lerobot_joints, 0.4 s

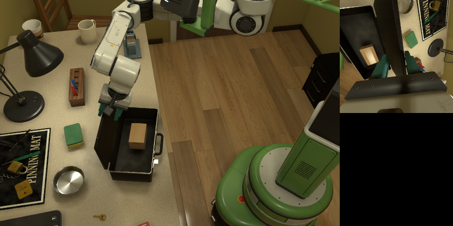R joints -20 89 -86 98 -113 93 -6, 560 490 1021, 31 20 -93, 78 50 37, 45. Torso joints 434. Camera 9 895 1876, 36 -49 -79, -81 -59 0
{"j1.pos": -20.4, "j2.pos": 88.5, "j3.pos": -85.7, "j4.pos": 97.5, "j5.pos": -112.6, "j6.pos": 92.6, "j7.pos": -6.1, "grip.pos": 48, "t1.pos": 434.3}

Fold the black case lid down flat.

{"j1.pos": -22.1, "j2.pos": 89.6, "j3.pos": -89.1, "j4.pos": 112.2, "j5.pos": -119.7, "j6.pos": 96.8, "j7.pos": 9.6, "grip.pos": 41, "t1.pos": 434.2}
